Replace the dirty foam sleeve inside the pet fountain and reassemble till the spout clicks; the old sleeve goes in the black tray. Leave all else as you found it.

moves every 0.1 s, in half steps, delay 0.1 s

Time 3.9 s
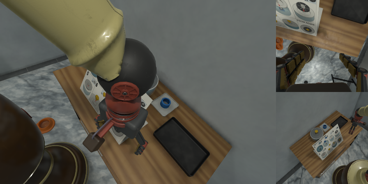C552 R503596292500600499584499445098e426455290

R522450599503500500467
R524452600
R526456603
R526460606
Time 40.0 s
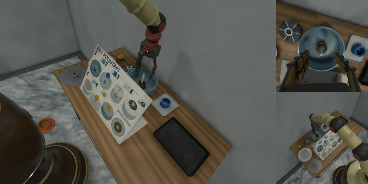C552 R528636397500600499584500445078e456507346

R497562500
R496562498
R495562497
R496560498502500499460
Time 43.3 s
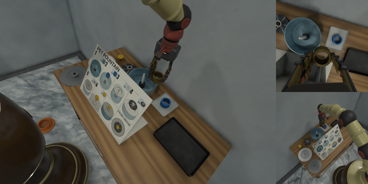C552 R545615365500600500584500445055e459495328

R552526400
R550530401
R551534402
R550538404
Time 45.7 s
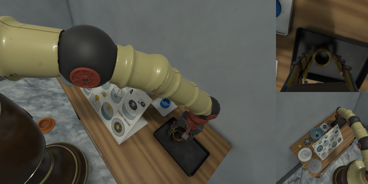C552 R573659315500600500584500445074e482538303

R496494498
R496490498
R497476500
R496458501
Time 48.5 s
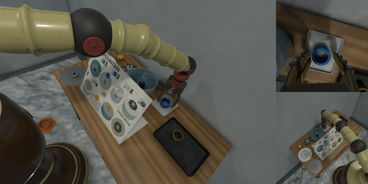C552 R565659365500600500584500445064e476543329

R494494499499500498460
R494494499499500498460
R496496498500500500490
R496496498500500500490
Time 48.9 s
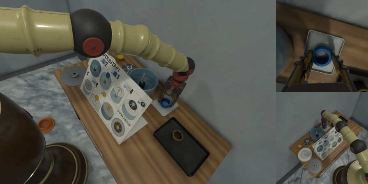C552 R564658365500600500584500445056e476543330

R496496498500500500490
hold
R496496498
R496492498
R496470498
R494442499
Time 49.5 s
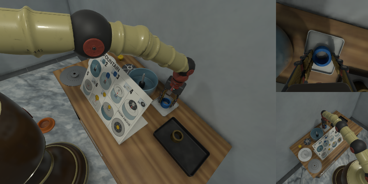C552 R564657365500600500584500445055e476542330

R490412503
R481396508
R470388517
R458394525
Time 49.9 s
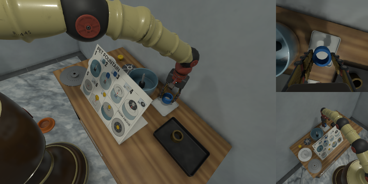C552 R562641366501600500584499445055e472524330

R446402535
R435414544
R427426553
R422440563
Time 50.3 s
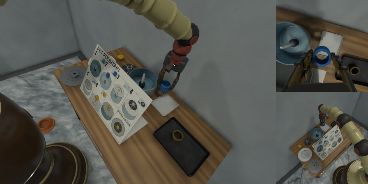C552 R552622374501600500584499445055e463505333

R420460569
R421478577
R425508576
R432534565
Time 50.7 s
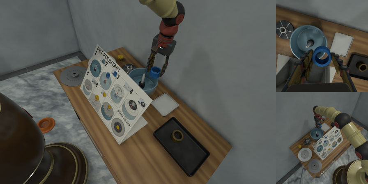C552 R534617391500600499584499445055e455498341

R452548543
R473542520
R488524505
R494506499
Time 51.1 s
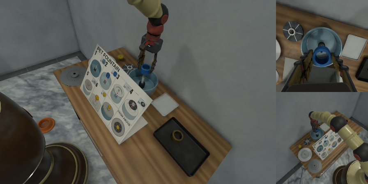C552 R528626397500600499584500445055e453502345

hold
hold
R497520500
R497546500
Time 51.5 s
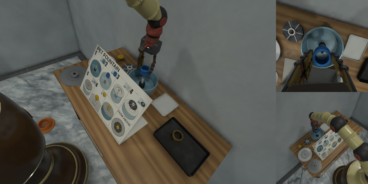C552 R528626397500600500584500445055e454502345

R497566497
R499566498
R496560498
R496550498
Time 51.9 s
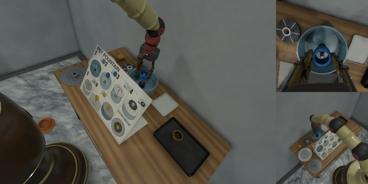C552 R528640397499600499584500445055e457512347

R497540500
R496536498
R497532500
R496532498
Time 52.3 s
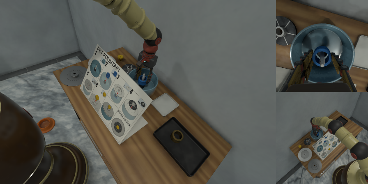C552 R528650397500600500584500445055e458517348

R497532500
R496532498
R496526498
R496518498
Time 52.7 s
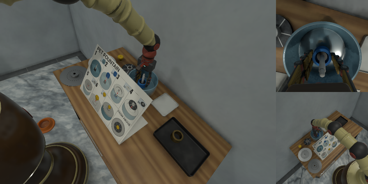C552 R528656397500600500584500445055e459522349

R496508498
hold
hold
R496500498500500500523
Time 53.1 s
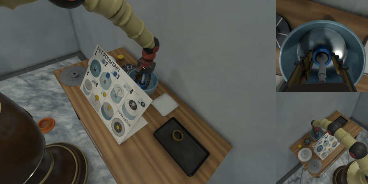C552 R528658397500600500584500445055e460524349

R496498498
hold
R496496498
hold
R497494500
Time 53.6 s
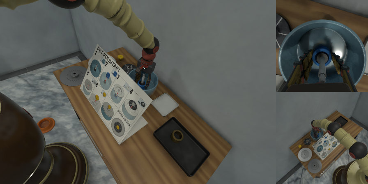C552 R528658397500600500584500445064e460524349

R497492500
R497488500
R499474498
R499456498
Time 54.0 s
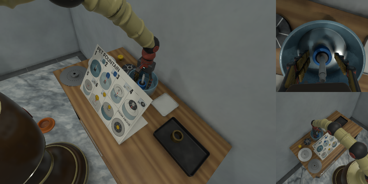C552 R528656397500600500584500445079e459522349

R497430500
R497412500
R497402500
R494402499500500500466
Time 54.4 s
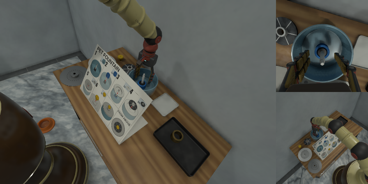C552 R528638397500600500584500445079e456511347

R488400507
R479400518
R457412539
R435428557
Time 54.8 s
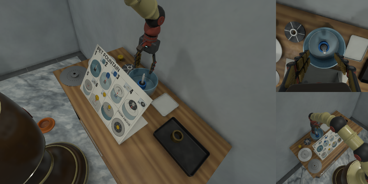C552 R522620402500600501584500445072e450498346

R420450569
R415464576
R412482576
R411492574
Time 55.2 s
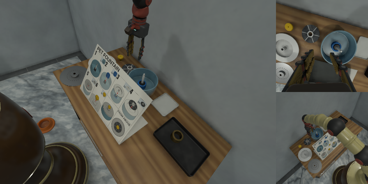C552 R505614418501600500584499445045e440492352

R408504571
R406512568
R405526561
R407534557
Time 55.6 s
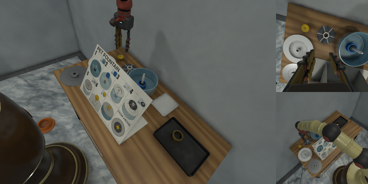C552 R488617430501600500584499445045e431492360

R409546550
R411554543
R413566531
R419574521
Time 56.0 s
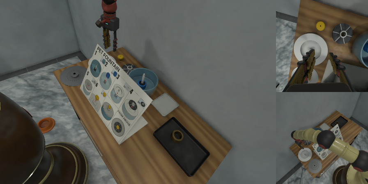C552 R468631441500600499584499445045e424497368

R430584509
R443586503
R465576498
R483558496
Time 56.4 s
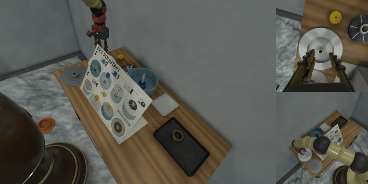C552 R458648442500600500584499445045e420505374

R496530495
hold
hold
hold
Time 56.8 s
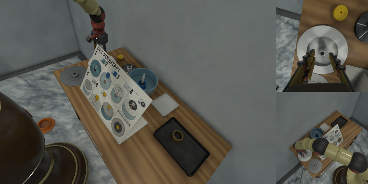C552 R457650442500600500584500445045e421508375

hold
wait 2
R503496497
Re508508516
hold
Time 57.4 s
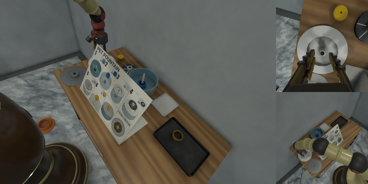C552 R458651442500600500584500445045e421508375

R502498496
hold
R499506496
R499524496
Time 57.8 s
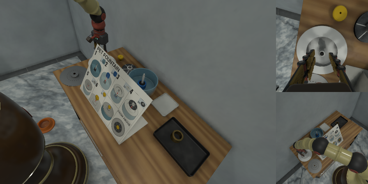C552 R458651442500600500584500445045e421508376

R499542496500500500460
R503544497500500500460
R502534499500500500460
R500514497
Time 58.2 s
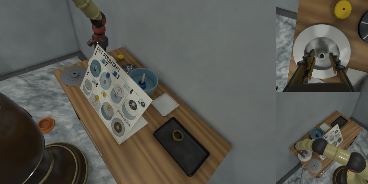C552 R458660442500600499584500445043e422514378

R499500496502500499460
R500494497502500499463
hold
hold
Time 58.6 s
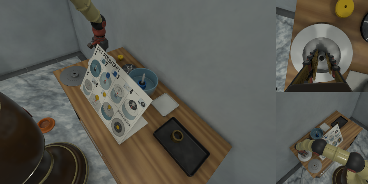C552 R458660442500600500584500445023e422515378

hold
R497470500
R491442502
R485408510
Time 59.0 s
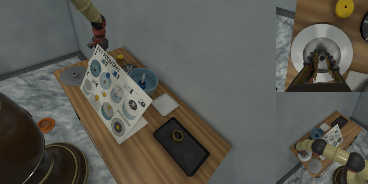C552 R457656443501600500584500445022e421511377

R483392511
R502382514
R523384509
R551394502
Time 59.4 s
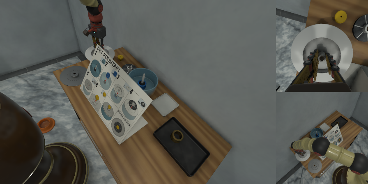C552 R456636445501600500584499445022e418497372

R572404492
R589422478
R597434469
R601448462
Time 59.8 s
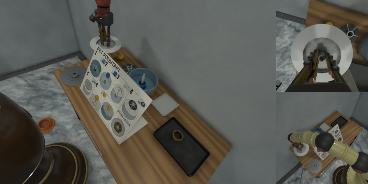C552 R471619443500600500584500445022e424492366

R602456457
R603468448
R602474444
R599482438
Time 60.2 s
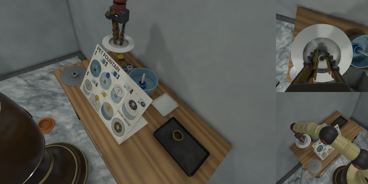C552 R492611434500600500584500445022e434492360

R597488432
R592496426
R586502423
R580512418
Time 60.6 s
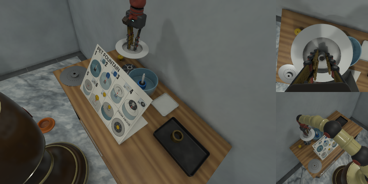C552 R512610420500600500584500445022e444495353

R570524413
R555542413
R538554421
R520556446
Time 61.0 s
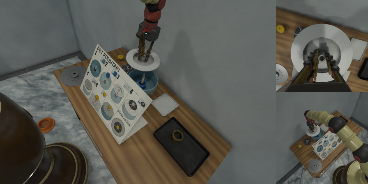C552 R527619400500600500584500445022e452499346

R505548472
R498528491
hold
hold
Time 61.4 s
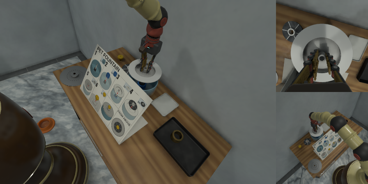C552 R528626397500600500584500445022e454502345

hold
hold
hold
R496496501
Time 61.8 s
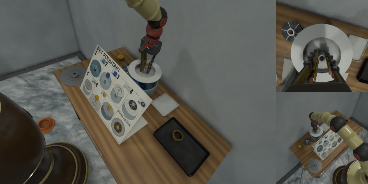C552 R528626397500600500584500445022e454502345

R493496501
hold
hold
hold
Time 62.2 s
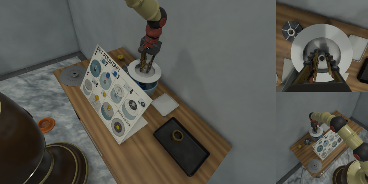C552 R528626397500600500584500445022e453501345

R497496500
R497502500
R497512500
R497522500
R497526500
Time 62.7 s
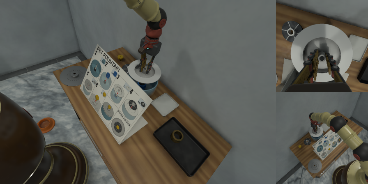C552 R528629397500600500584500445022e454504345

R497526500
R496526498
R496526498
R496528498
